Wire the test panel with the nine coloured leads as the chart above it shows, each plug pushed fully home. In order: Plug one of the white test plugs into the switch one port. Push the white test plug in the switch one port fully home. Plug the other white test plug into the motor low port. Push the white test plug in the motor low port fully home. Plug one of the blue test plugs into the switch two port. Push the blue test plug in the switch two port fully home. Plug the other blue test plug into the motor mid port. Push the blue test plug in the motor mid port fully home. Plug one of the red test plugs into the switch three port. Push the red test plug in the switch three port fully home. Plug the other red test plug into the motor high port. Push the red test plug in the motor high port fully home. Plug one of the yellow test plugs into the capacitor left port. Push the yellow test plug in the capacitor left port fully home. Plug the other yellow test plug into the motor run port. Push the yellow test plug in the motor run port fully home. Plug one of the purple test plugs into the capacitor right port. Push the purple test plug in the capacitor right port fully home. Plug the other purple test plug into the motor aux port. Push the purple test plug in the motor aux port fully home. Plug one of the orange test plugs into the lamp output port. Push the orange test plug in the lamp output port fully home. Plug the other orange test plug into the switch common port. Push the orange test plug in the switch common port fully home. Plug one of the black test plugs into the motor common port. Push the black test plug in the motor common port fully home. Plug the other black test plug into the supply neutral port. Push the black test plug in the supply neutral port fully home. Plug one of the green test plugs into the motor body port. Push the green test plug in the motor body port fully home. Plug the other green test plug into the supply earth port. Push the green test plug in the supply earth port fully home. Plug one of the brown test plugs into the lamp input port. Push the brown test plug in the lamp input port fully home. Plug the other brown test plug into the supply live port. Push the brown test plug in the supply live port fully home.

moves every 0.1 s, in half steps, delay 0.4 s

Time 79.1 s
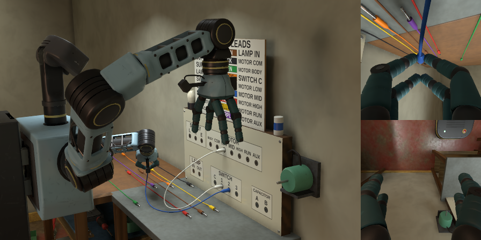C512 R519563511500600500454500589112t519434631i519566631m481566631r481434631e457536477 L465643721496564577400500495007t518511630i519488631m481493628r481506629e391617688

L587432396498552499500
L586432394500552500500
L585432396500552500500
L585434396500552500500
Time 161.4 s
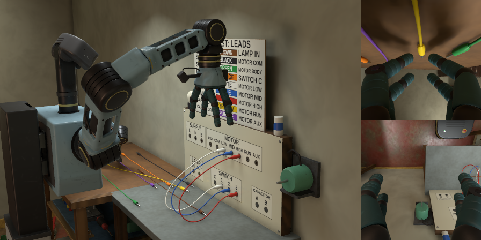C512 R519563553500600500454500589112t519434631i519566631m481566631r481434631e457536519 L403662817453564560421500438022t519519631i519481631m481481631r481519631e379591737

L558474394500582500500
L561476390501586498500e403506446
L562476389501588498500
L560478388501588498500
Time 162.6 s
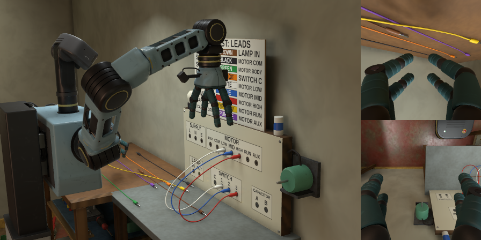C512 R519563553500600500454500589112t519434631i519566631m481566631r481434631e457536519 L430645773538565566413499550022t519519631i519481631m481481631r481519631e339588717

L558478388498590499500e529434522
L558478388500588497500e528464526
L558478388500588497500
L557476385498588496500
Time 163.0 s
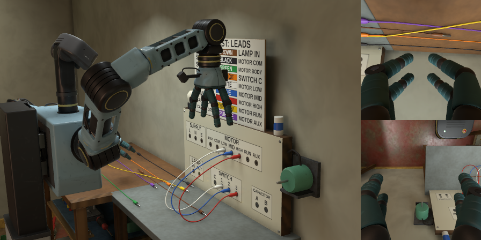C512 R519563553500600500454500589112t519434631i519566631m481566631r481434631e457536519 L441642754565565539449500586022t519519631i519481631m481481631r481519631e335582713

L556476384498590496500
L554474383498592496500
L553476384498590496500
L552482389498586499500
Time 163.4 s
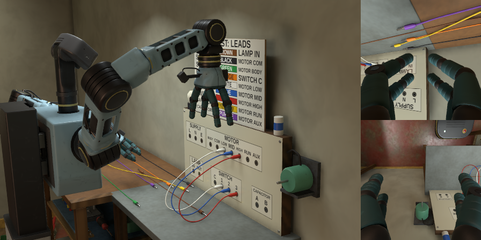C512 R519563553500600500454500589112t519434631i519566631m481566631r481434631e457536519 L451638735575566504496500600022t519519631i519481631m481481631r481519631e339575717

L547490395498578499500
L540506412498562499500
L531522433498544499500
L520530457
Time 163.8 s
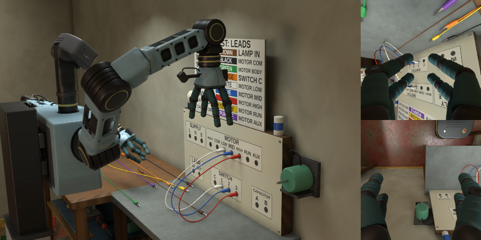C512 R519563553500600500454500589112t519434631i519566631m481566631r481434631e457536519 L460635716568565466545500590022t519519631i519481631m481481631r481519631e348582725

L511528476
L503518490
hold
L498504499
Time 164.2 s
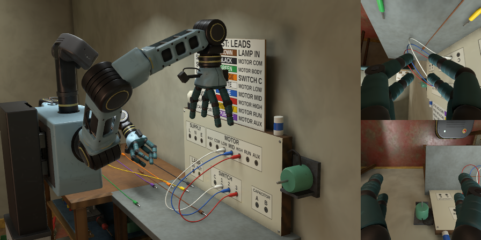C512 R519563553500600500454500589112t519434631i519566631m481566631r481434631e457536519 L467635700550564442575500566022t519519631i519481631m481481631r481519631e363587734

hold
hold
hold
B500504500
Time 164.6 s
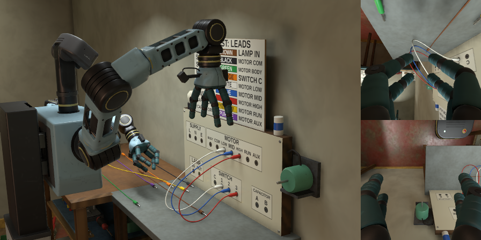C512 R519563553500600500454500589112t519434631i519566631m481566631r481434631e457536519 L468639697548564440578500563022t519519631i519481631m481481631r481519631e367588735

B501515500
L496498502500502500500 B502528500
B502532500
L494502511 B502526500
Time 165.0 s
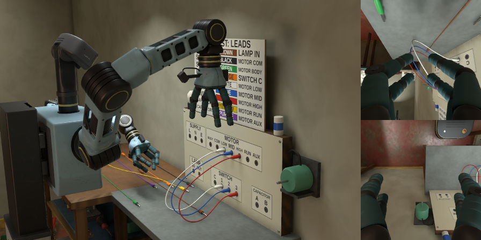C512 R519563553500600500454500589112t519434631i519566631m481566631r481434631e457536519 L468639697548564440578500563022t519519631i519481631m481481631r481519631e367588735

hold
hold
hold
hold
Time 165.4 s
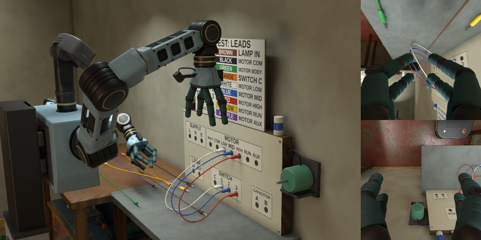C512 R515563562500600500454500589112t519434631i519566631m481566631r481434631e453536528 L464639706548564440578500563022t519519631i519481631m481481631r481519631e363588744

hold
hold
hold
hold
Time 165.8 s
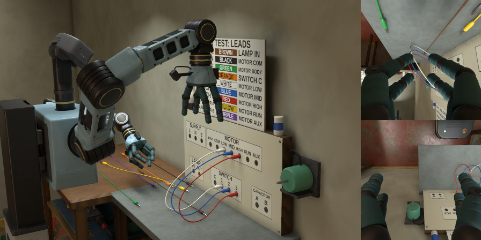C512 R514563564500600500454500589112t519434631i519566631m481566631r481434631e452536530 L464639708547564440578500562022t519519631i519481631m481481631r481519631e362589747

hold
L515504507
L534512521
L567526544
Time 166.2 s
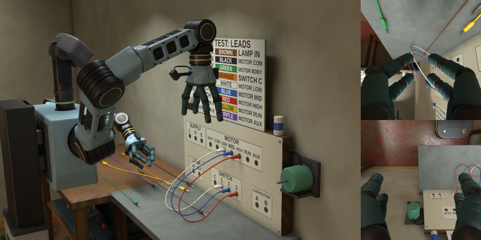C512 R514562565500600500454500589112t519434631i519566631m481566631r481434631e452536530 L463639709548564440578501562022t519519631i519481631m481481631r481519631e362589746

L597536561
L616546568
L620550567
L601556549e609534492
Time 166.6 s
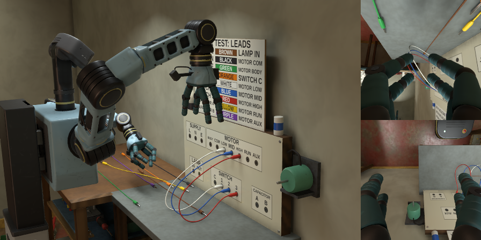C512 R514563564500600500454500589112t519434631i519566631m481566631r481434631e452536530 L465640710547564440578501562022t519519631i519481631m481481631r481519631e365589747

L575558530
L546552512
L523540503
L508524499
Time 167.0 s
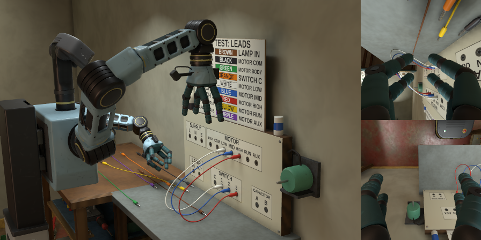C512 R514563565500600500454500589112t519434631i519566631m481566631r481434631e452536530 L483647721547564439579501561022t519519631i519481631m481481631r481519631e382596749

hold
hold
hold
hold
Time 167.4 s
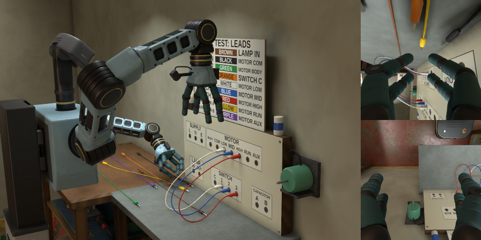C512 R514563565500600500454500589112t519434631i519566631m481566631r481434631e452536530 L493656724547564439579501562022t519519631i519481631m481481631r481519631e394600747

L504506491
L513514483
L523528470
L531538463501502498500
L527542465
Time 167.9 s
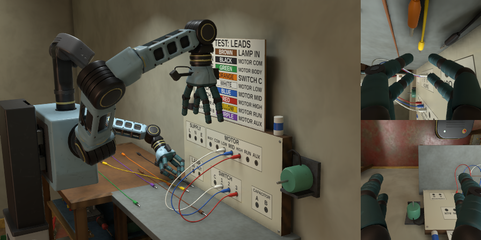C512 R514563565500600500454500589112t519434631i519566631m481566631r481434631e452536530 L493657724547564440578500562022t519519631i519481631m481481631r481519631e394601747

L518540473t500497500i500504500m500504500r500496500
L509530484i500505499m500504499r500495499
L503520492500500500500i500503500m500503500r500497500
L501512496t500498499i500504499m500504499r500496499
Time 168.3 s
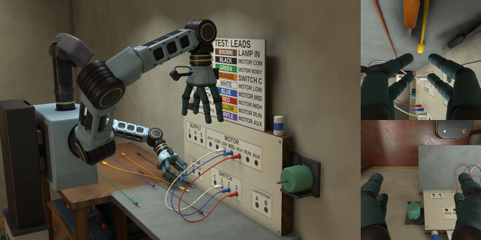C512 R514563565500600500454500589112t519434631i519566631m481566631r481434631e452536530 L497661720547564440579500562022t519519631i519481631m481481631r481519631e398603746

Lt500501500i500499500m500499500r500501500
Lt500497500i500505499m500504499r500496499
Lt500494498i500509497m500509497r500491497
Lt500491497i500513495m500513495r500487495
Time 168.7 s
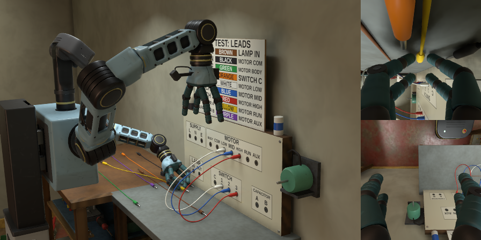C512 R514563565500600500454500589112t519434631i519566631m481566631r481434631e452536530 L499667717547564439579500561015t519516631i519484630m481484630r481516630e401606744

L498504499i500512496r500489496
L497498500t500493498i500511496
L497490500i500511496m500505498
L497478500i500511496
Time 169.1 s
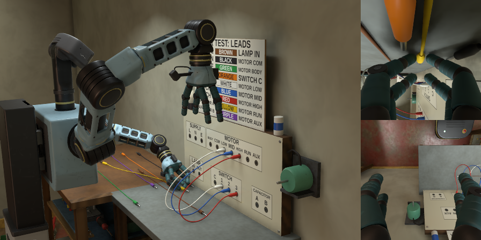C512 R514563565500600500454500589112t519434631i519566631m481566631r481434631e452536530 L500667717547564439579500561011t518514630i519487630m481488629r481512630e402606743

L497466500t500494498i500509497m500503499r500497499
L497458500t500497500i500505499m500499501r500501501
L497458500t500498500i500503499m500498501r500502501
L498464499i500504499
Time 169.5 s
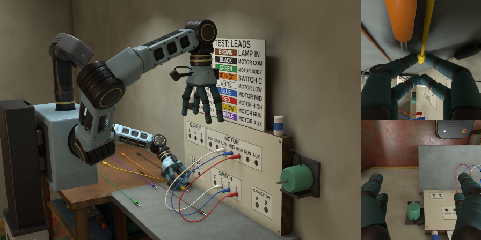C512 R514563565500600500454500589112t519434631i519566631m481566631r481434631e452536530 L500667717547564439579500561007t518512630i519489629m481493627r481506628e402606744

L498474499t500496499i500505498m500500501r500499500
L498484499r500499500
hold
hold
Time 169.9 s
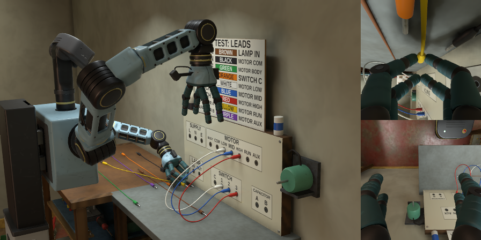C512 R514563565500600500454500589112t519434631i519566631m481566631r481434631e452536530 L499661717547564440579500561008t518513631i519488630m481492628r481507629e400604745

hold
hold
L488488496500492500500
L476474489500482500500
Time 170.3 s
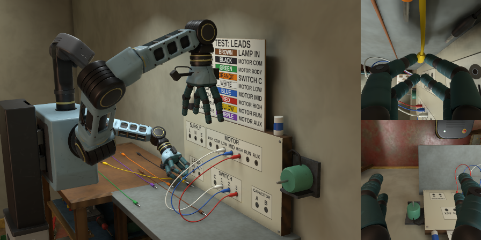C512 R514563565500600500454500589112t519434631i519566631m481566631r481434631e452536530 L500658717547564439579500561008t518512631i519488630m481492629r481507629e400603745

L453454479502464501500
L431438468502448501500
L416426459500438500500
L414422452497436498500
L428432455495446496500i500508498m500503499r500498500
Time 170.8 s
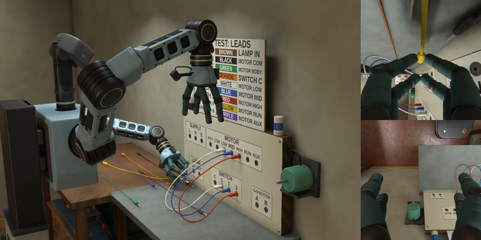C512 R514563565500600500454500589112t519434631i519566631m481566631r481434631e452536530 L498656716549564441577500564008t518512631i519488630m481492629r481507629e397602746

L448450466495460496500t500495498i500509497m500504498r500497499
L470472480497476498500t500494497i500510496m500505497r500495498
Lt500493497i500511495m500506497r500494497
L495494496t500496498i500507497m500501499r500499499
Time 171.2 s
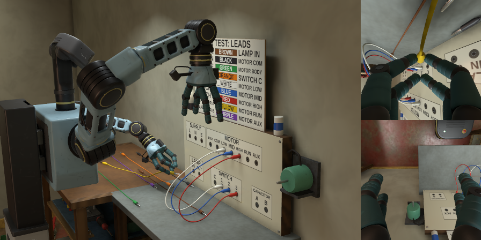C512 R514563565500600500454500589112t519434631i519566631m481566631r481434631e452536530 L487646712565566462552499586008t518512631i519488630m481492629r481507629e378592749

Lt500497499i500505498m500499500r500501500
hold
hold
Lm500501500 B499498500
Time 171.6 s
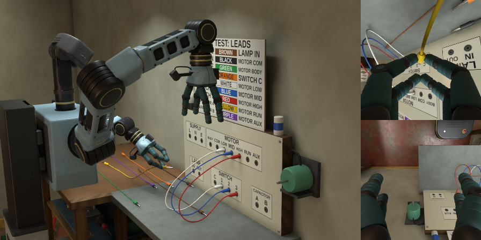C512 R514563565500600500454500589112t519434631i519566631m481566631r481434631e452536530 L480639708572564473535500594007t518512630i519489630m481493628r481506629e370590748

B497490500
B494479500
B492468500
L501496488502500501500 B489459499
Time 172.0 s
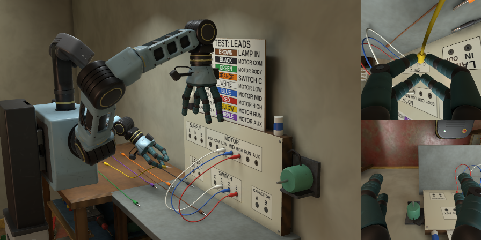C512 R514563565500600500454500589112t519434631i519566631m481566631r481434631e452536530 L480639707572564473535500594008t518513630i519488630m481492629r481507629e370590748

B486451499
B485445500
B484440500
B483438499
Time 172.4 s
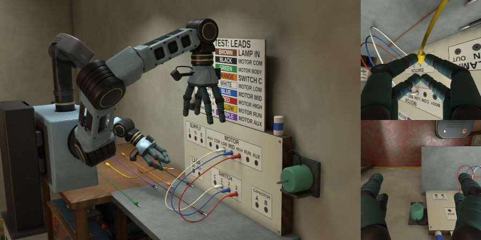C512 R515562558500600499454500589112t519434631i519566631m481566631r481434631e453536522 L482639700572564473535500594008t518513630i519488630m481492629r481507629e372590740

B483438499
B483440499
B484443500
B486449500
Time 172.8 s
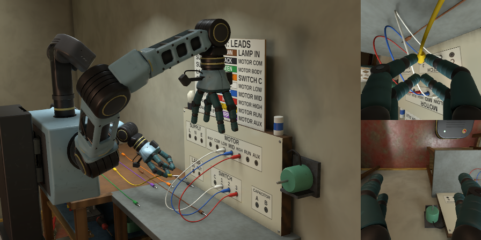C512 R521562533500600500454500589112t519434631i519566631m481566631r481434631e459536498 L487639676572564473535500594008t518513630i519488630m481492629r481507629e377590716

B488457500
B490466499
B493475499
B497486500
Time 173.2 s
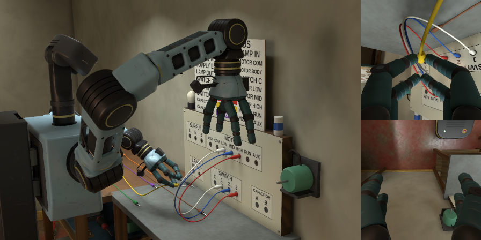C512 R526563505500600500454500589112t519434631i519566631m481566631r481434631e464536471 L493639648572564473535500594008t518513630i519488630m481492629r481507629e383590690

hold
hold
hold
hold
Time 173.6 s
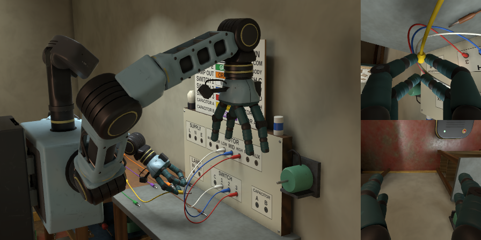C512 R530563489500600500454500589112t519434631i519566631m481566631r481434631e467536456 L497639632572564473535500594008t518513630i519488630m481492629r481507629e387590674

hold
L498498496
hold
hold
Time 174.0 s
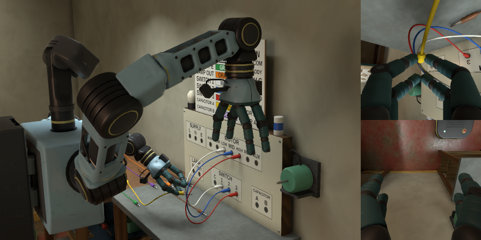C512 R530562489500600500454500589112t519434631i519566631m481566631r481434631e468536455 L497639632572564473535500594008t518513630i519488630m481492629r481507629e387590673

hold
hold
hold
L512490494500492500500
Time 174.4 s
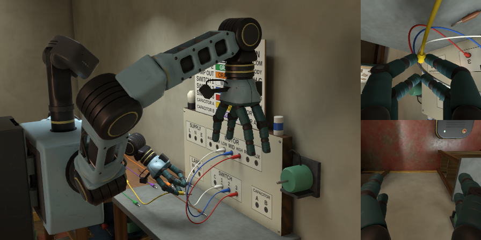C512 R530563488500600500454500589112t519434631i519566631m481566631r481434631e468536454 L497639631572564473535500594008t518513630i519488630m481492629r481507629e387590673

L528482489500482500500
L559466482502466501500
L586456472502450501500
L610464468502436501500t500496499i500506498r500498500
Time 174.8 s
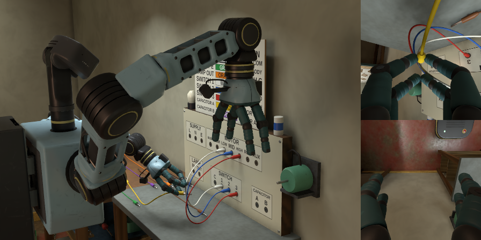C512 R530563488500600500454500589112t519434631i519566631m481566631r481434631e468536454 L497639632572564473535500594008t518513630i519488630m481492629r481507629e387590673

L622482462501428498500t500495498i500508497m500503499r500497499
L623518460500426497500t500494498i500509497m500504498r500496498
L619550459500428497500t500493498i500511496m500506498r500495498
L612572464500432497500t500492497i500512495m500507497r500494497
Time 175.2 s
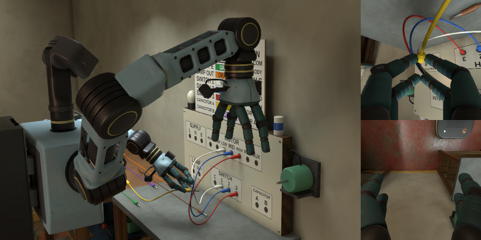C512 R530563489500600500454500589112t519434631i519566631m481566631r481434631e468536454 L505635630574566484521500598008t518513630i519488630m481492629r481507629e397591674

L603580470501438498500t500491496i500514494m500508496r500492496e639550392
L587570481501452498500m500508496e606538402
L573556493501468498500e576526419
L561538506501482498500r500492497
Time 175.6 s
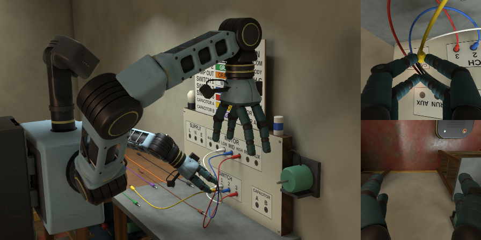C512 R530563488500600500454500589112t519434631i519566631m481566631r481434631e468536454 L526637625574566514481500598007t518512630i519489630m481493629r481506628e427597667

L548524516
L535514517
L524508515
L513504510t500493498i500512496m500506498r500494498
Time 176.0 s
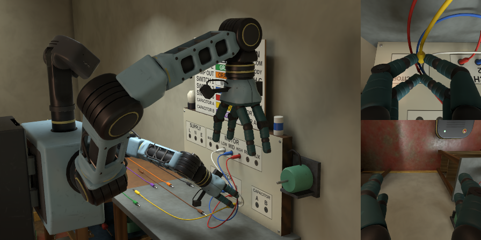C512 R530563488500600500454500589112t519434631i519566631m481566631r481434631e467536454 L542649622566566535453500588006t518511630i519489630m481494628r481506628e447604651

Lt500496499i500507498m500501500r500499500
Lt500497499i500506498m500501500r500501500
Lt500496499r500499500
hold
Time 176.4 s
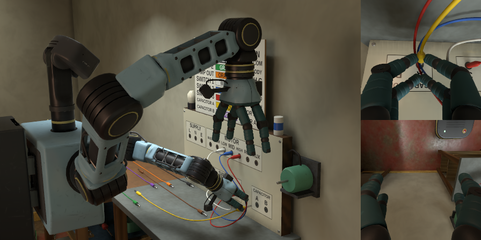C512 R530563488500600500454500589112t519434631i519566631m481566631r481434631e467536454 L549652624565566538449500586006t518511630i519489630m481494628r481505629e451605646

hold
hold
hold
hold
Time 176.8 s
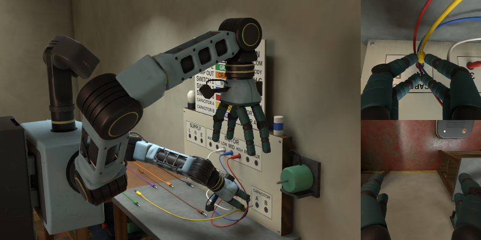C512 R530563488500600500454500589112t519434631i519566631m481566631r481434631e467536454 L550652624565566538450500586007t518512631i519489631m481493629r481507629e451605646

hold
L505496506498504503500
L513494510498510506500
L518494513
L519496512498506503500
L519496512
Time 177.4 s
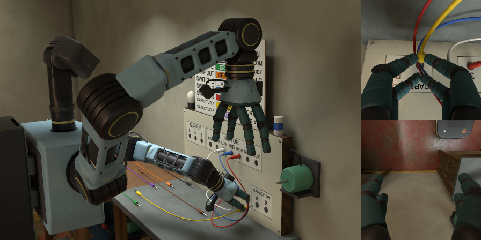C512 R530563488500600500454500589112t519434631i519566631m481566631r481434631e467536454 L550652625565566538450500586007t518512631i519489631m481493629r481506630e451605646

L519498512
L513498510503500492500
L505500506507500488500i500507497
L500500503507500488500t500498499i500503498m500499500r500502500
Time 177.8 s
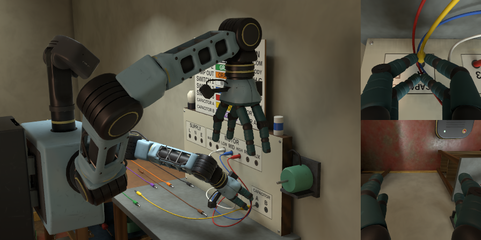C512 R530563488500600500454500589112t519434631i519566631m481566631r481434631e467536454 L553652626565568534453500588007t518512631i519489631m481493629r481506630e451604646

Lt500503500i500497499m500493501r500508501
Lt500507500i500493500m500489501r500512501
Li500492500m500490501r500512501
Li500494501m500494501r500510501
